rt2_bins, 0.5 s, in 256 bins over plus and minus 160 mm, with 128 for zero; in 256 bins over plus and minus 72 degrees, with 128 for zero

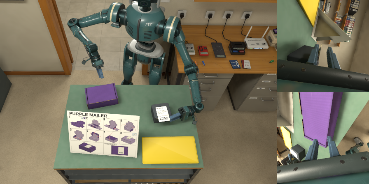R 448 -163 1024, 37 42 -83, -46 -70 -55, 26. L 554 402 961, 71 -71 -6, 4 -5 100, 24. Base. Camera 1327 443 2269, -55 -20 -81, -37 93 2

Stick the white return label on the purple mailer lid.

0 128 128 128 128 128 128 194 134 122 127 128 128 128 255 128 128 128
